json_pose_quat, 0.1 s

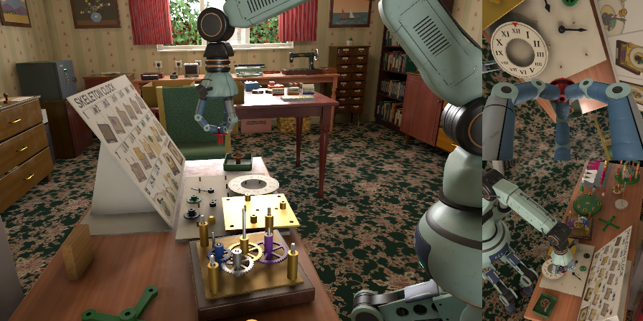R 529 47 144, 1 1 -100, 85 -53 0, 8, tips 0 -12 132, 11 6 132, -10 6 132. Base. Camera 200 816 360, 32 -89 -33, -94 -33 -2
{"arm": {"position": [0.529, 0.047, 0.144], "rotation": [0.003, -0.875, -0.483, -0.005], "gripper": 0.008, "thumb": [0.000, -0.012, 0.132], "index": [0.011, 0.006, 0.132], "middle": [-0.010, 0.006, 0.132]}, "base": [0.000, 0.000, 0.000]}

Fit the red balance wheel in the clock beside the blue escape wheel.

{"arm": {"position": [0.513, 0.089, 0.160], "rotation": [0.005, -0.867, -0.499, -0.003], "gripper": 0.000, "thumb": [0.000, -0.006, 0.127], "index": [0.001, 0.000, 0.125], "middle": [0.000, 0.000, 0.125]}}
